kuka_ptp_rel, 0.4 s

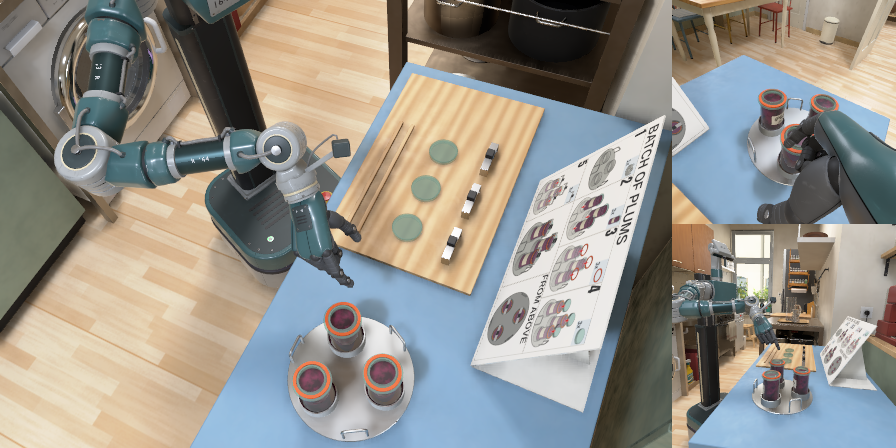R joints 67 46 -70 101 32 -77 114, 661 -166 154, 38 34 -86, 66 -75 -1, 47, tips 15 4 125, 15 89 126, 6 43 75, -10 40 66, -21 39 59. Torso joints 659. Camera 1069 -418 1052, -45 26 -85, 63 77 -10

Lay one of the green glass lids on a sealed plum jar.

PTP_REL {A1 -3.33, A2 -4.64, A3 -4.12, A4 5.92, A5 -6.24, A6 -1.92, A7 5.94}
GRIP(47.7)
SET_torso({t1 -0.9})
